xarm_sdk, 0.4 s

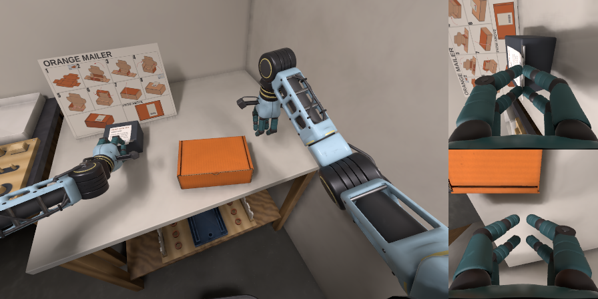R 594 -179 133, 5 0 -100, 100 3 5, 9, tips 18 -12 131, 19 12 131, -19 12 131, -19 -12 131. L 608 309 87, 90 13 -42, -42 -6 -91, 0, tips 18 5 130, 19 -7 131, -19 -8 130, -19 5 130. Base. Head -6 48. Camera 134 -7 565, 66 -7 -75, -10 -100 0
right.set_servo_cartesian([593.6, -178.9, 133.2, 176.9, 0.1, 91.5])
right.set_gripper_position(65)
right.move_thumb(18.5, -12.5, 131.4)
right.move_index(18.6, 12.3, 131.3)
right.move_middle(-18.6, 12.1, 130.8)
right.move_ring(-18.6, -12.4, 130.7)
left.set_servo_cartesian([608.3, 309.3, 86.7, -115.1, -0.1, -82.0])
left.set_gripper_position(0)
left.move_thumb(18.5, 4.6, 130.4)
left.move_index(18.6, -7.4, 130.9)
left.move_middle(-18.6, -7.7, 130.4)
left.move_ring(-18.6, 4.8, 130.2)
base.move(0.0, 0.0, 0.0)
head.move(-5.7, 48.1)

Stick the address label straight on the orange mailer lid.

right.set_servo_cartesian([592.4, -179.1, 134.0, 176.8, 0.1, 91.5])
right.set_gripper_position(67)
right.move_thumb(18.5, -13.2, 130.5)
right.move_index(18.6, 11.9, 130.5)
right.move_middle(-18.6, 12.1, 131.0)
right.move_ring(-18.6, -13.1, 130.9)
left.set_servo_cartesian([593.5, 307.6, 130.8, -115.2, 0.0, -82.0])
left.move_thumb(18.5, -3.0, 126.7)
left.move_index(18.6, 5.3, 124.9)
left.move_middle(-18.6, 4.3, 124.6)
left.move_ring(-18.6, -5.1, 125.2)
head.move(-5.7, 48.0)
